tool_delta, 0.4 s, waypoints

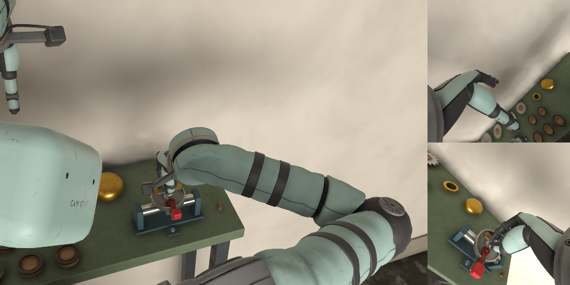R -35 713 641, -3 100 2, -34 -3 94, 7, tips 13 28 104, 18 48 106, 3 49 105. L -247 435 566, 0 100 0, 34 0 -94, 81, tips 13 10 103, 18 -89 104, 3 -90 105. Camera 1668, 5 68 73, 100 -7 0

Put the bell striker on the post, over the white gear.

R500500508500500501499t500499500i500501500m500501500 L500500500500500500500
